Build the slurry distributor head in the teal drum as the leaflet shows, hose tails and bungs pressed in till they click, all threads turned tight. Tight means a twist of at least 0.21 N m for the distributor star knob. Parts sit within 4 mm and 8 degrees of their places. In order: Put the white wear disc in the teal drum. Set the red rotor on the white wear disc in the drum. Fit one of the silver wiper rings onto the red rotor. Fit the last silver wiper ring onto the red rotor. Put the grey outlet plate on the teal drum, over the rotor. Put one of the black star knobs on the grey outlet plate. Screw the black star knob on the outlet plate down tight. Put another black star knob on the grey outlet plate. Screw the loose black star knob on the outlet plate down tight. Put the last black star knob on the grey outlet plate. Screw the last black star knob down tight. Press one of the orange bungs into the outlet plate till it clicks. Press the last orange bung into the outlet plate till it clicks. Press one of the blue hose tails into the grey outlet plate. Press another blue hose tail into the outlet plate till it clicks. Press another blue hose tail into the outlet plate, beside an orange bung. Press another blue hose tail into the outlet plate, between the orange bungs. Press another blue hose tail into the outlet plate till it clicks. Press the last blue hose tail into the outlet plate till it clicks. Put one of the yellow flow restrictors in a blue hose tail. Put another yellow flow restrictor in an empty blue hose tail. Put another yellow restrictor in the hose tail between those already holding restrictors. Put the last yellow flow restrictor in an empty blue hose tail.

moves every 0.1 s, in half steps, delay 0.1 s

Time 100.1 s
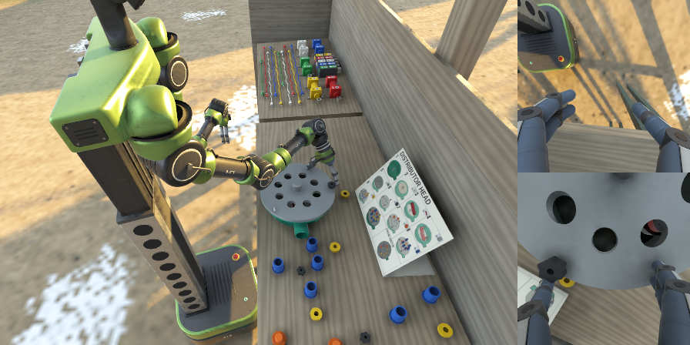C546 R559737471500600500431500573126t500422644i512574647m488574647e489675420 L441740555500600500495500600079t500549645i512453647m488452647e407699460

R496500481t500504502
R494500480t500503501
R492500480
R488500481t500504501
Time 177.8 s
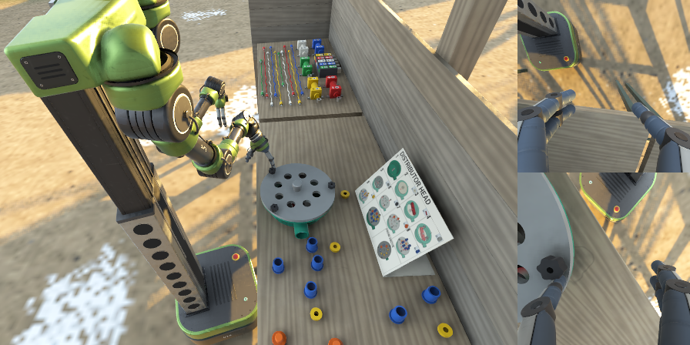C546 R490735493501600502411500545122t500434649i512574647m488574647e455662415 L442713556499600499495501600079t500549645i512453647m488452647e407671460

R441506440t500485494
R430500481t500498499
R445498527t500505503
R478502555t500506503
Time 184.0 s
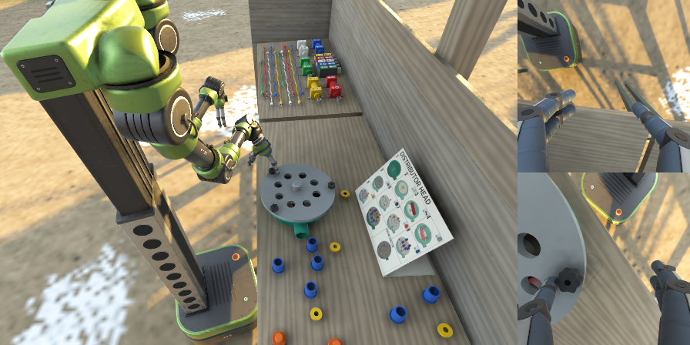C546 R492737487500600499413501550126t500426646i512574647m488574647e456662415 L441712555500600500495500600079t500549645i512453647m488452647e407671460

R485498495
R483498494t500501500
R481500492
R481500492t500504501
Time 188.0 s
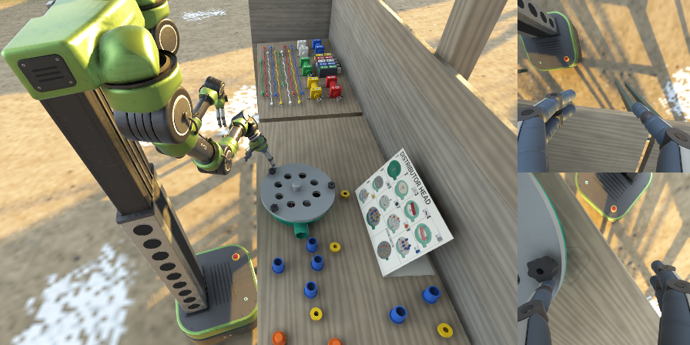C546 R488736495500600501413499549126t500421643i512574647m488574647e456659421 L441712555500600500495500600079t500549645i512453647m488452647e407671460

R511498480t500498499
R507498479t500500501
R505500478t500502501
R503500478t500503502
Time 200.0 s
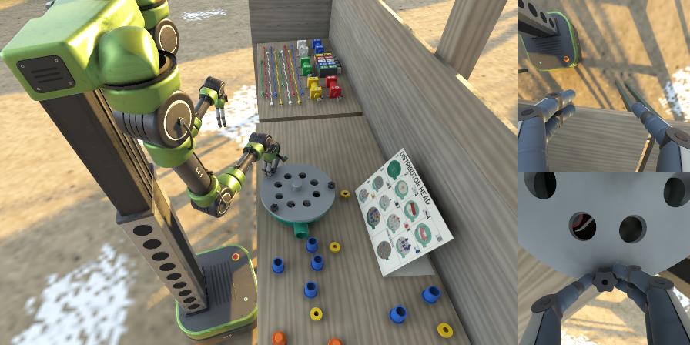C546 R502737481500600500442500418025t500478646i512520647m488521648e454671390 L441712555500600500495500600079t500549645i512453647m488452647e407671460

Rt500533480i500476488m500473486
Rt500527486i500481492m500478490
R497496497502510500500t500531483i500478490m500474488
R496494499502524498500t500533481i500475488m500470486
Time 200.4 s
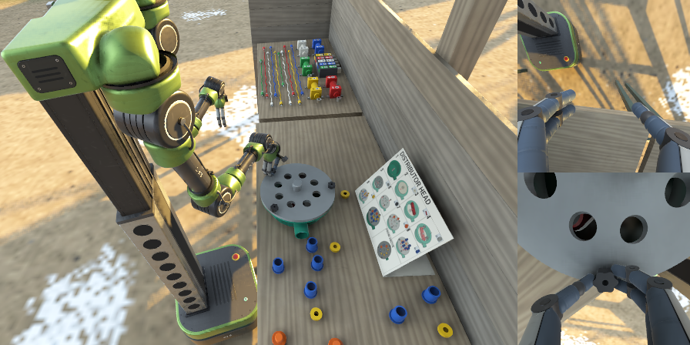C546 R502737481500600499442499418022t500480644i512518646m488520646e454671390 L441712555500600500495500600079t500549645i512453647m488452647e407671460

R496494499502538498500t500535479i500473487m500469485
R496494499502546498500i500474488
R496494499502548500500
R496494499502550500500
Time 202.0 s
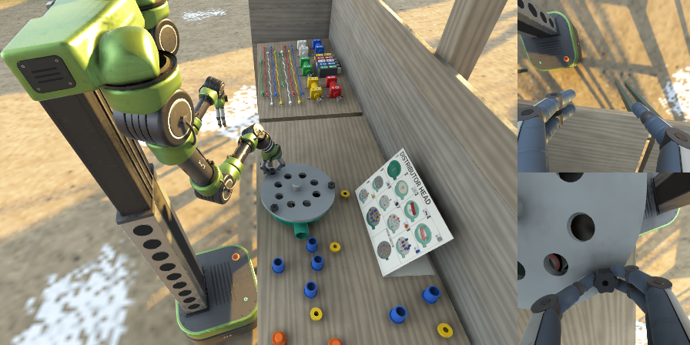C546 R502737480500600500400500504021t500481644i512518645m488520646e456668401 L441712555500600500495500600079t500549645i512453647m488452647e407671460

R498494500500550500500
R498494500500550500500
R498494500500550498500
R498494500500552498500
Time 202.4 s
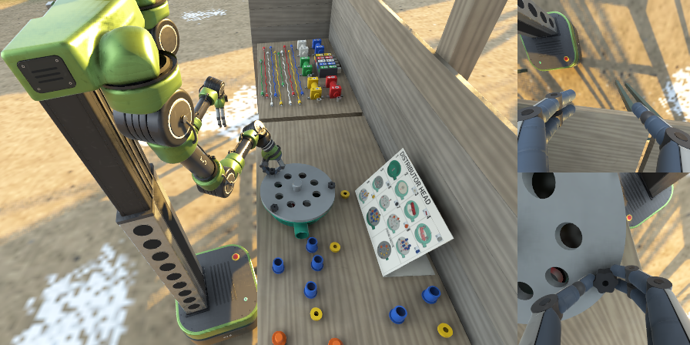C546 R502737480500600500405500531021t500481644i512518645m488520646e457666405 L441712555500600500495500600079t500549645i512453647m488452647e407671460

R498494500500552500500
R498494500500550500500
R500494500500550500500
R500494500500550500500
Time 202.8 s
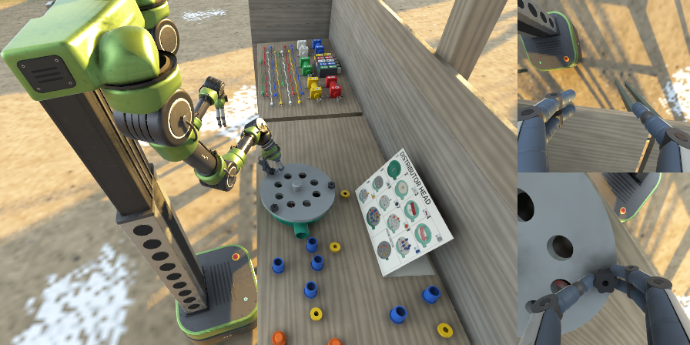C546 R502737480500600500419500558021t500481644i512518645m488521646e460663411 L441712555500600500495500600079t500549645i512453647m488452647e407671460

R500494500500550500500
R500494500500550500500
R500494500500550498500
R500494500500552498500
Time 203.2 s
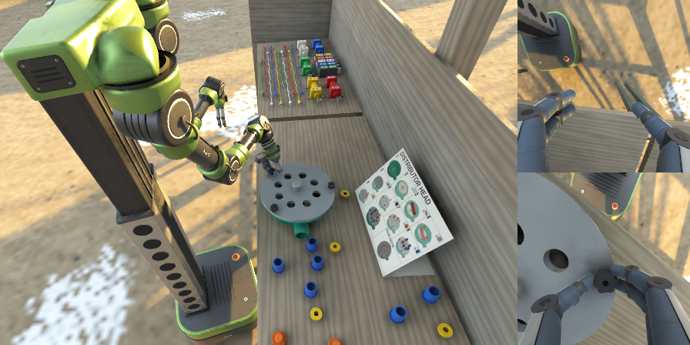C546 R502737480499600500435499576021t500481644i512518645m488521646e461661415 L441712555500600500495500600079t500549645i512453647m488452647e407671460

R500494500500552500500
R500494498500552500500t500534480m500468484
R500494498500550500500
R500494498500550500500
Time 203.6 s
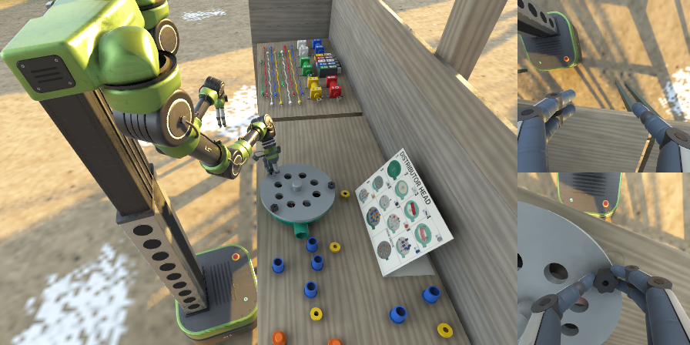C546 R501737480500600500462500592021t500481644i512518645m488521646e464658419 L441712555500600500495500600079t500549645i512453647m488452647e407671460

R500494498500542500500
R500494498500528500500
hold
hold
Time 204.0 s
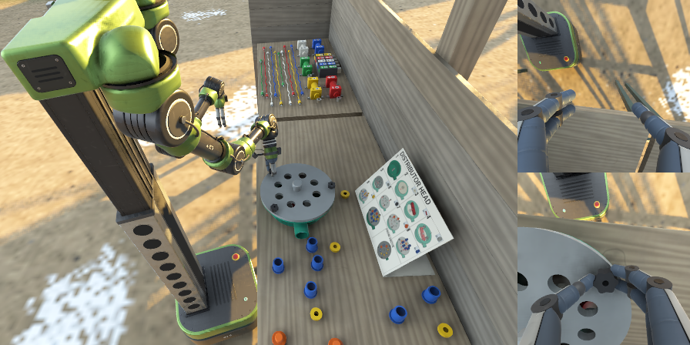C546 R501737480500600500481499598021t500481644i512518645m488521646e466657421 L441712555500600500495500600079t500549645i512453647m488452647e407671460

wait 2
Rt500526487i500480492m500475489
R502496498t500510497i500493498m500491498
Rt500499500i500501500m500501500
R500494498t500498500i500502500m500502500
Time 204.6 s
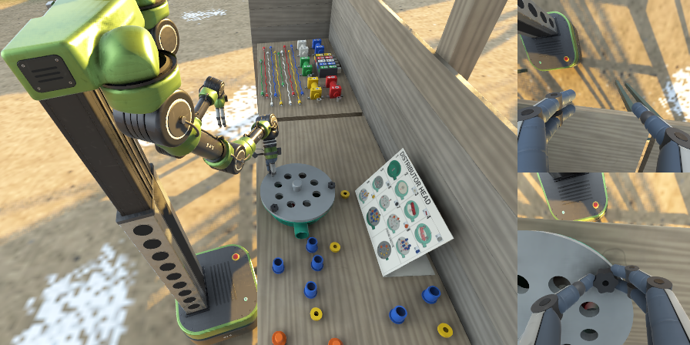C546 R501737480500600500483500599022t500480644i512518646m488521646e466656421 L441712555500600500495500600079t500549645i512453647m488452647e407671460

Rt500497500i500503500m500503500
R500494498500498500500t500497500i500503500m500504500
R500496498500488500500t500490501i500510500m500508500
R500498498498474500500i500511500
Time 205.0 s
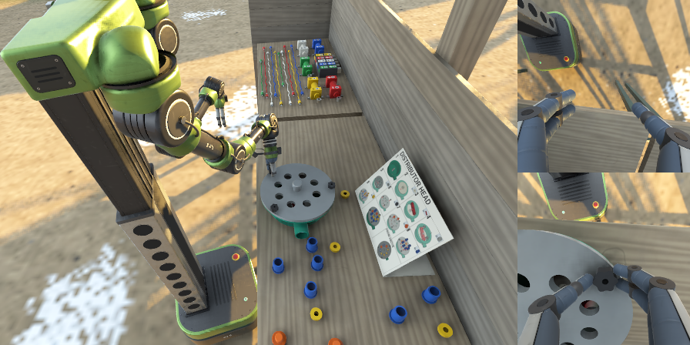C546 R502736480500600500483500599029t500477644i512522646m488524647e466656421 L441712555500600500495500600079t500549645i512453647m488452647e407671460

R500500500498450498500i500508501
R500498502498428498500i500503500
R500498502500414498500
R500496500500408500500
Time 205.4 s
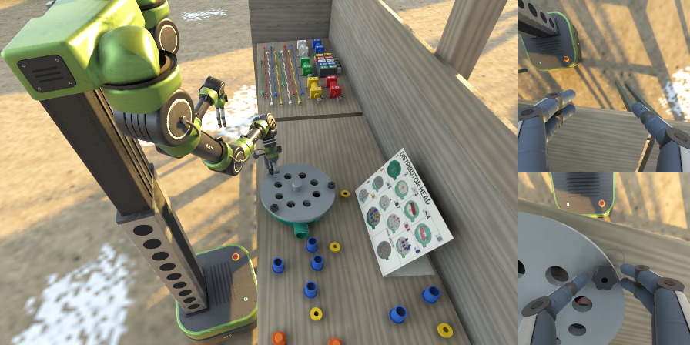C546 R502736481500600500461500592046t500468645i512532647m488531647e464658419 L441712555500600500495500600079t500549645i512453647m488452647e407671460

R500498498498406500500
R500496498498404498500
R500498498500404498500
R498498498500404498500
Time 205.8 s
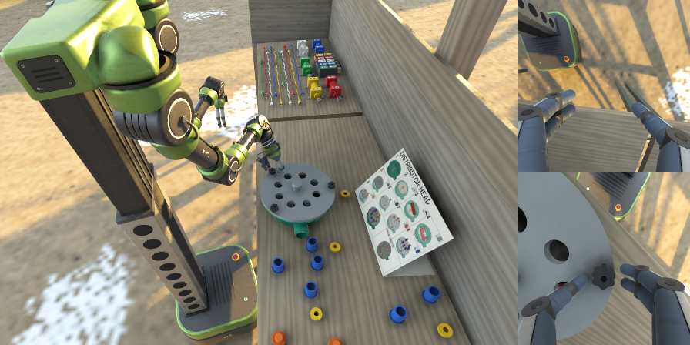C546 R502736481500600500420500561046t500468645i512531646m488531647e460663413 L441712555500600500495500600079t500549645i512453647m488452647e407671460

R498498498500406498500
R498498498500406498500
R499498496500406498500
R499498496500404498500
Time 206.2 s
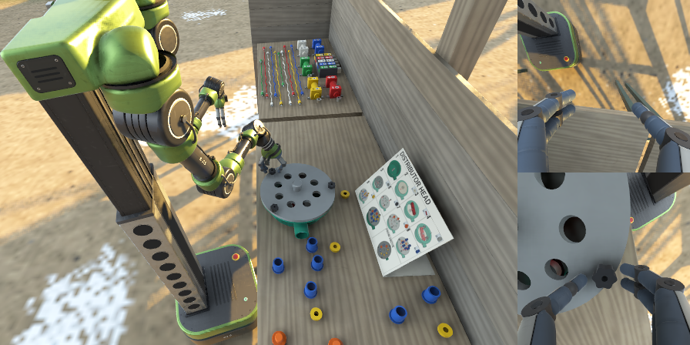C546 R502736481500600500400500505046t500468645i512531646m488531647e456668401 L441712555500600500495500600079t500549645i512453647m488452647e407671460

R501498496500404498500
R500498498500406498500
R500498498500406498500
R500496498500408498500
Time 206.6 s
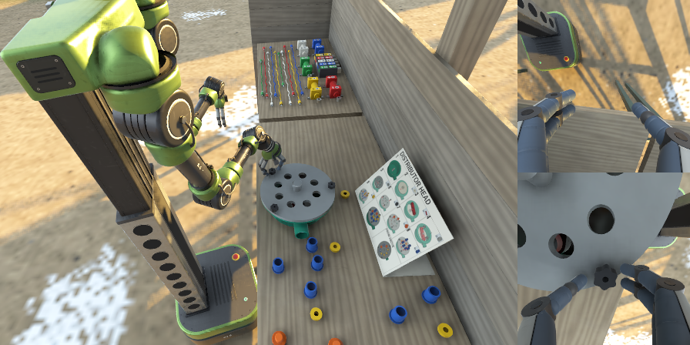C546 R502736481500600499412500453046t500468645i512531646m488531647e454670393 L441712555500600500495500600079t500549645i512453647m488452647e407671460

R499498496500422498500
R500496498502442498500
R500498498502464498500
hold
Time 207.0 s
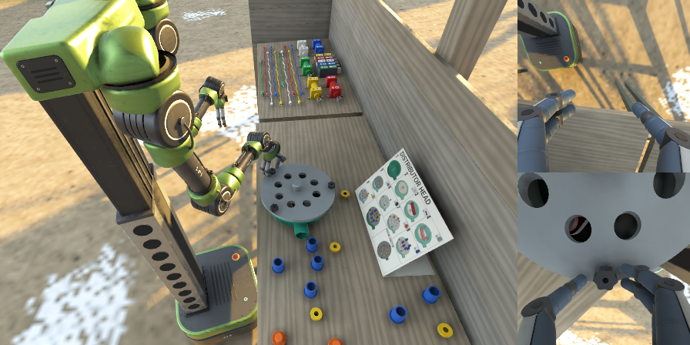C546 R502736481500600500436500423046t500468645i512531646m488531647e454671390 L441712555500600500495500600079t500549645i512453647m488452647e407671460

hold
hold
hold
hold
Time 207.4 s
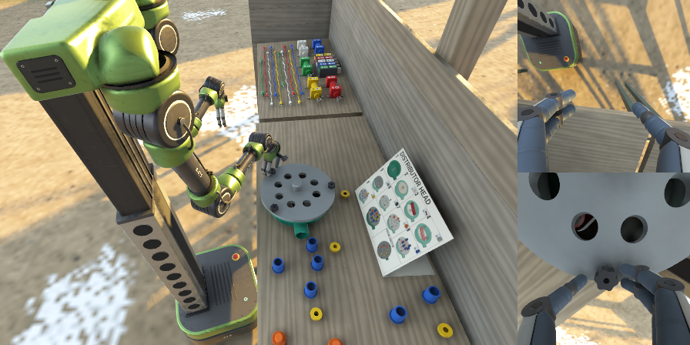C546 R502736481501600500442501419046t500468645i512531646m488531647e454671390 L441712555500600500495500600079t500549645i512453647m488452647e407671460

R497502495500500502500t500508500i500492500m500491500
R495504495t500512500i500489500m500488500
R495502495498500502500t500512500i500488500m500488500
Rt500511500i500488500m500489500
Rt500509497i500494498m500492497
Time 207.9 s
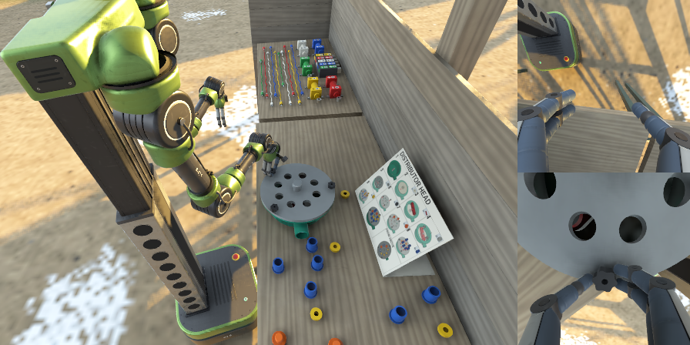C546 R502737481500600499442499418025t500478646i512520647m488521647e454671390 L441712555500600500495500600079t500549645i512453647m488452647e407671460

Rt500523489i500484493m500482492
Rt500533480i500476488m500473487
Rt500529484i500480491m500477490
R497498497502508500500t500533481i500476489m500473488
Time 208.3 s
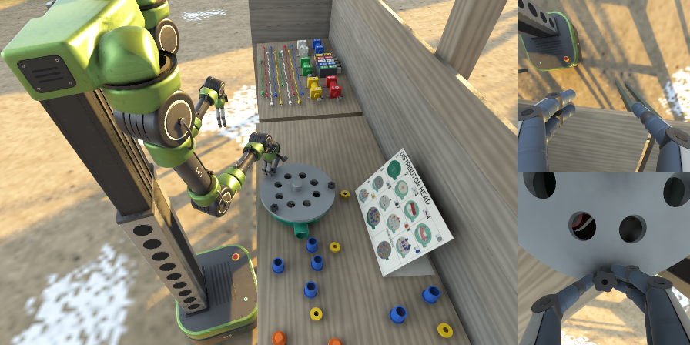C546 R502737481500600499442499418021t500480644i512518646m488519646e454671390 L441712555500600500495500600079t500549645i512453647m488452647e407671460

R497496497502522500500t500535479i500473487m500470486
R496496499502536500500
R496496499502544500500
R496496499502548498500
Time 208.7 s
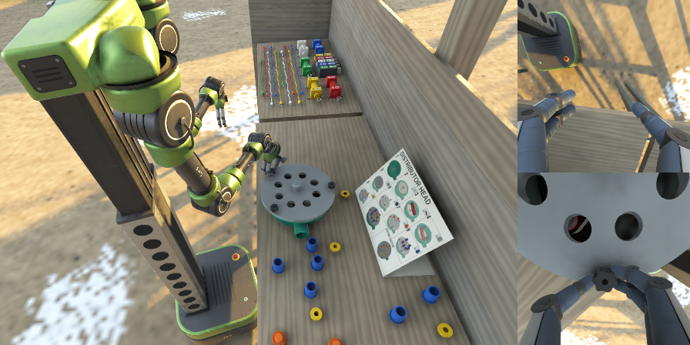C546 R502737481499600499433499426021t500481644i512518645m488519646e454671390 L441712555500600500495500600079t500549645i512453647m488452647e407671460

R498496498502550498500
R497496497502550498500
R498496498500550500500
R498496498500550500500
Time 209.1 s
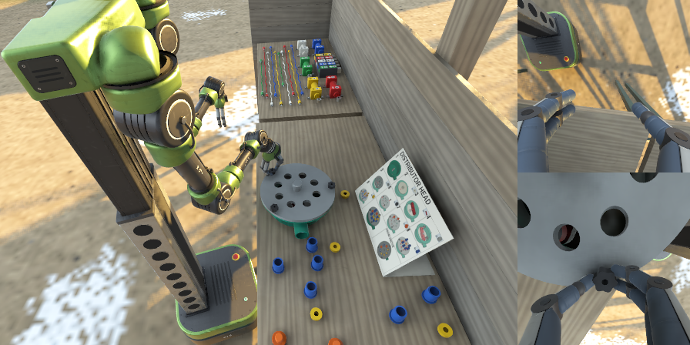C546 R502737481499600500413499450021t500481644i512518645m488519646e454670393 L441712555500600500495500600079t500549645i512453647m488452647e407671460

R498496500500550500500
R497496497500550498500
R497496497500550498500
R498496498500550498500
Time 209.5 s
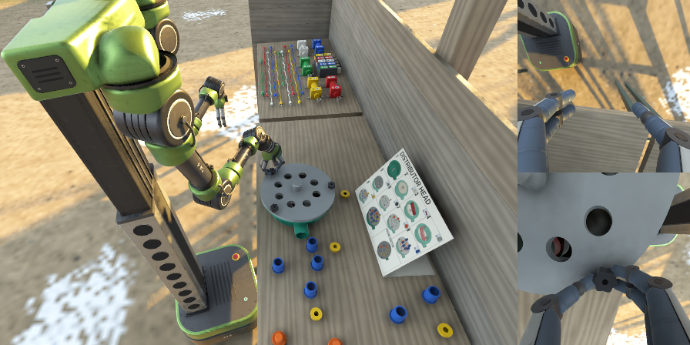C546 R502737481499600500403499475021t500481644i512518645m488519646e455669396 L441712555500600500495500600079t500549645i512453647m488452647e407671460

R498496498500550500500
R498496498500550500500
R498496498500550500500t500532482i500476489m500473487
R498496498500550498500t500535479i500473487m500470485
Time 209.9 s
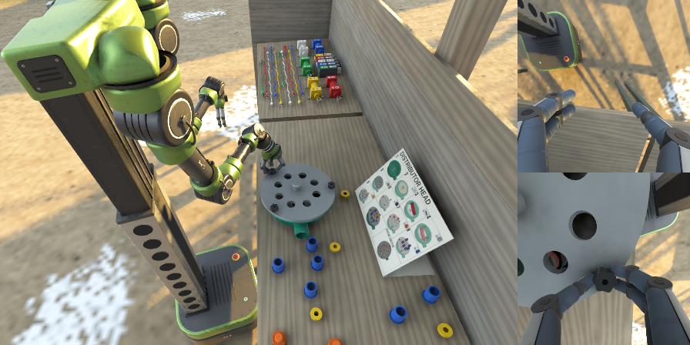C546 R502737481499600500400499503021t500481644i512518645m488519646e456668401 L441712555500600500495500600079t500549645i512453647m488452647e407671460

R498496498500550498500
R498496498500550498500
R498496498500550500500t500531482i500476489m500473487
R498496498500550500500t500527487i500480492m500477490
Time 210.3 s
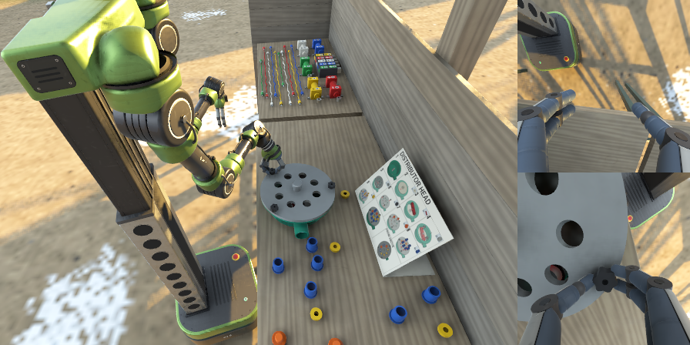C546 R502737480500600500405500531021t500481644i512518645m488519646e457666405 L441712555500600500495500600079t500549645i512453647m488452647e407671460

R498496498500550500500t500525488i500482493m500479491
R498496498500550500500
R498496498500548500500t500527487i500480492m500477490
R498496498500548500500t500525489i500481493m500478491
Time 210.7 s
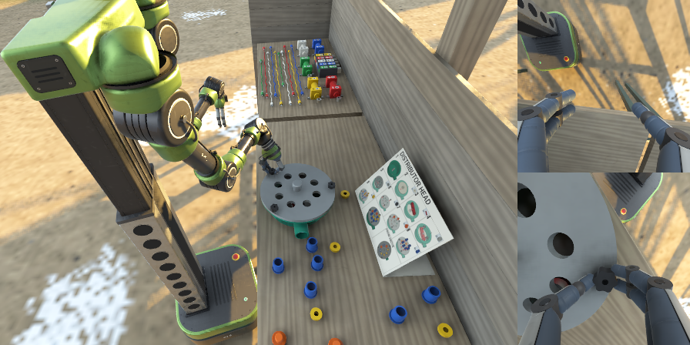C546 R502737480499600501417499556021t500481644i512519646m488519646e459664410 L441712555500600500495500600079t500549645i512453647m488452647e407671460

R498496498500548500500t500528486i500478491m500475489
R498496498500550500500i500479491m500476489
R498496498500550500500t500527487i500480492m500477490
R498496498500550500500t500525488i500481492m500478491
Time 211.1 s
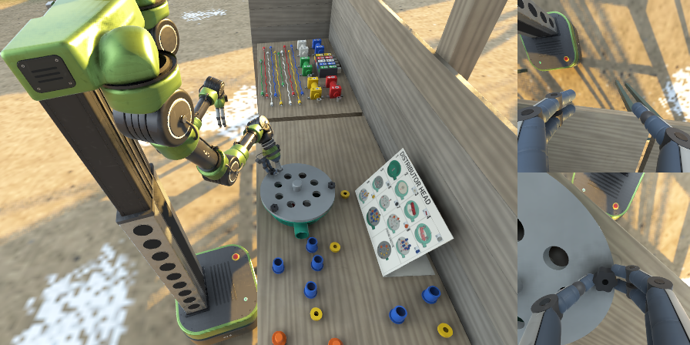C546 R502737480500600501435499576021t500481644i512519646m488519646e461661414 L441712555500600500495500600079t500549645i512453647m488452647e407671460

R498496498498550500500t500526487i500480491m500477490
R498496498498550500500t500530484i500477490m500474488
R498496498500550500500t500526487i500480492m500477490
R499496496500548500500t500530484i500477490m500474488
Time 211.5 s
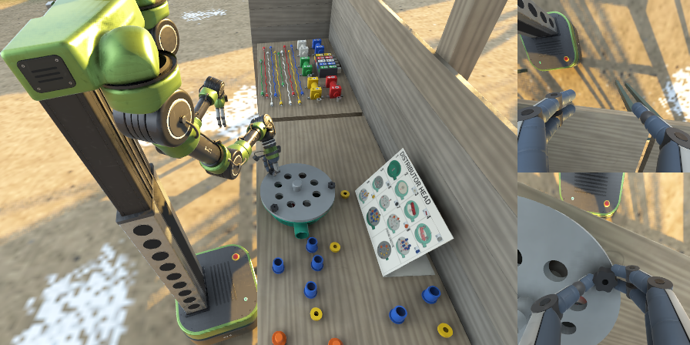C546 R502737480500600500459500591021t500480644i512518646m488519646e464658418 L441712555500600500495500600079t500549645i512453647m488452647e407671460

R499496496500548500500
R499496496500540502500
R499496496500526502500t500533482i500474488m500471486
Rt500534480i500473487m500470485
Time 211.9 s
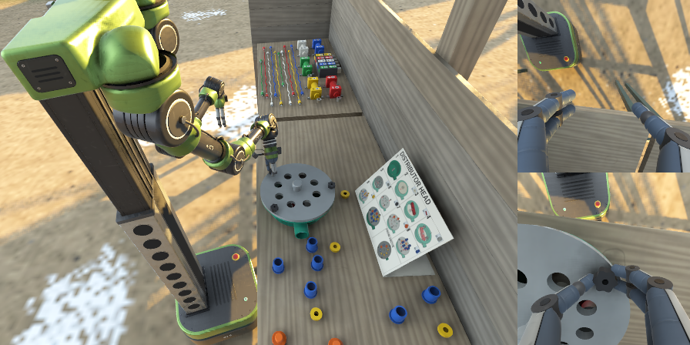C546 R502737480500600500479499598021t500481644i512519646m488519646e466657420 L441712555500600500495500600079t500549645i512453647m488452647e407671460

hold
Rt500531483i500475489m500472487
Rt500534481i500472487m500469485
Rt500527487i500479491m500476490
R498498498t500510497i500492498m500491498
Rt500499500i500501500m500501500
Rt500498500i500502500m500502500
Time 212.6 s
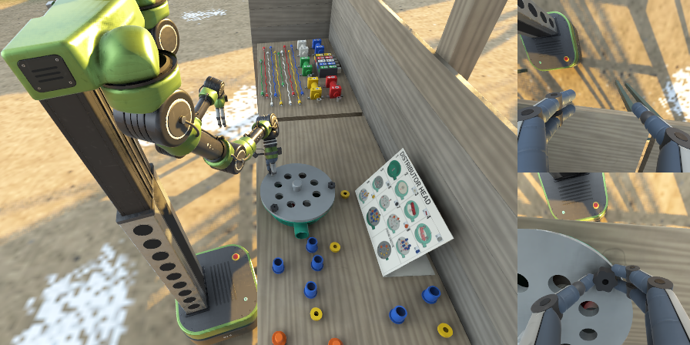C546 R502737480499600501482499598023t500480644i512520646m488520647e467656421 L441712555500600500495500600079t500549645i512453647m488452647e407671460

R499498496t500497500i500503500m500503500
R498496498t500497500i500504500m500503500
Rt500490500i500510500m500510499
R498498498498488498500t500491501i500510501m500510500
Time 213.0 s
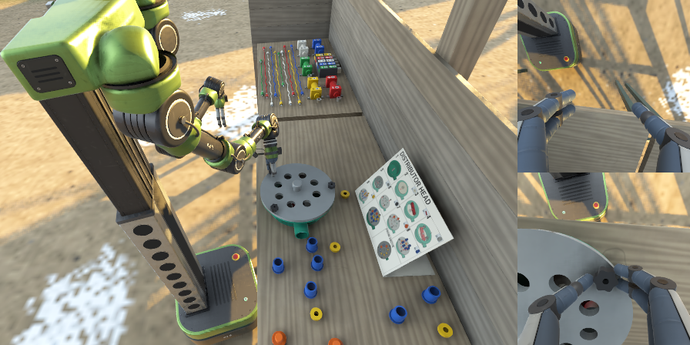C546 R502736480499600500482500598032t500475644i512525646m488525647e467656421 L441712555500600500495500600079t500549645i512453647m488452647e407671460

R500498500498474498500i500507500m500507500
R500498500498450498500i500503500
R500498502500428498500
R500498502500414498500t500499500
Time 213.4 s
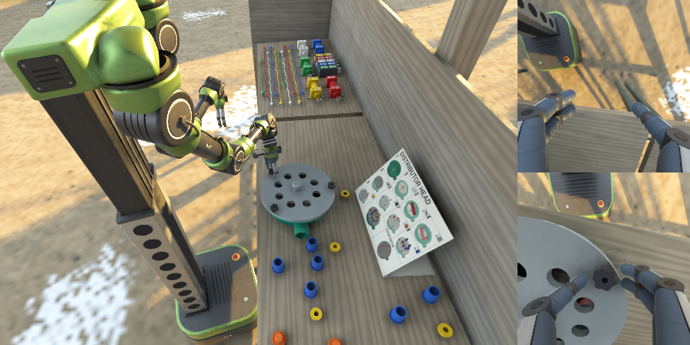C546 R502736481500600500466500594046t500468645i512531646m488532647e465657420 L441712555500600500495500600079t500549645i512453647m488452647e407671460

R500498500500408498500
R498498498498406498500
R498498498498406498500
R498498498498404500500
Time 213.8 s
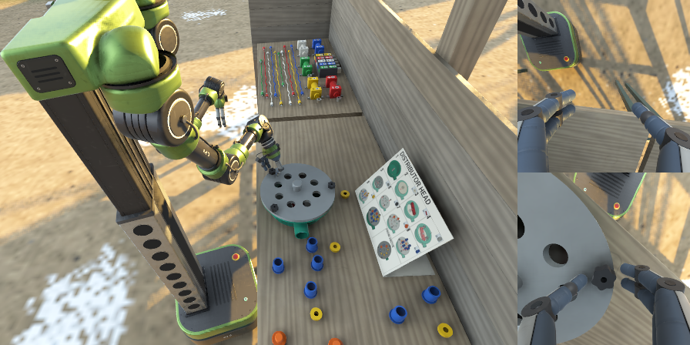C546 R502736481500600500424500565046t500468645i512531646m488532647e461662414 L441712555500600500495500600079t500549645i512453647m488452647e407671460

R498498498500406500500
R498498498500406500500
R498498498500406498500
R499498496500406498500
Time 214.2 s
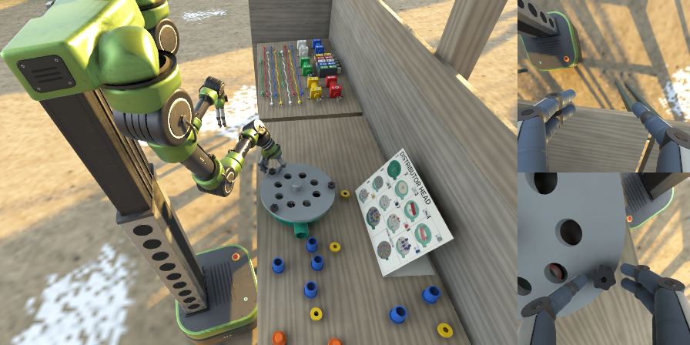C546 R502736481500600499401500511047t500468645i512531646m488532647e456667403 L441712555500600500495500600079t500549645i512453647m488452647e407671460

R499498496500404498500
R501498496500406498500
R500498498500406498500
R500498498500406498500
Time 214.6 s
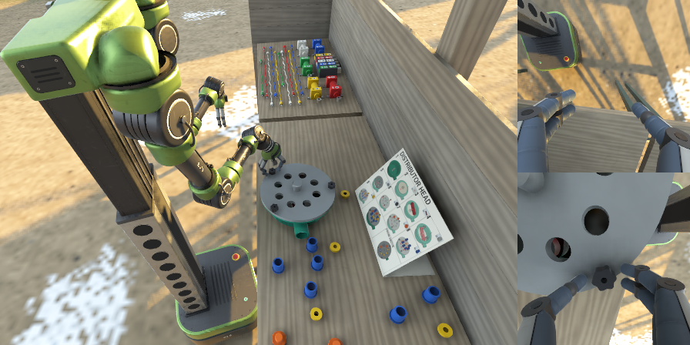C546 R502736481500600499406500465047t500468645i512531646m488532647e455669396 L441712555500600500495500600079t500549645i512453647m488452647e407671460

R500496498502408498500
R501498496502422498500
R500496498502442498500
R500498498500464498500
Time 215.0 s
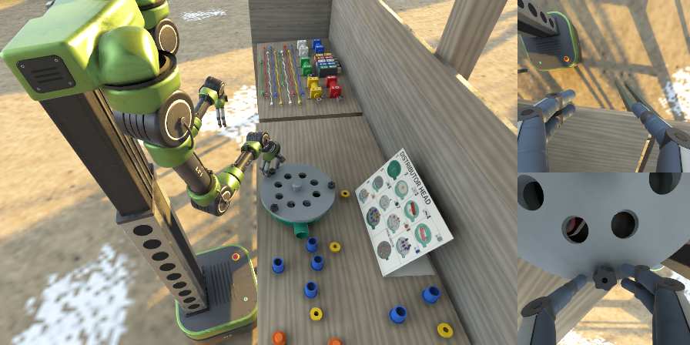C546 R502736481500600500433500426047t500468645i512531646m488532647e454671391 L441712555500600500495500600079t500549645i512453647m488452647e407671460

hold
hold
hold
hold
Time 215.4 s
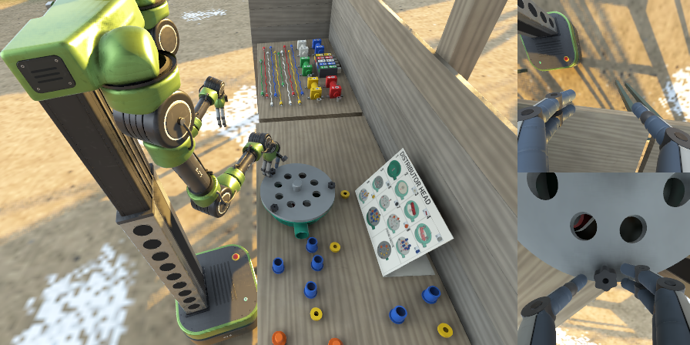C546 R502736481501600500442500419047t500468645i512531646m488532647e454671390 L441712555500600500495500600079t500549645i512453647m488452647e407671460

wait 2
R497500497502500502500t500504500i500496500m500496500
Rt500512500i500489500m500488500
R497500495i500488500
Rt500512500i500488500m500488500
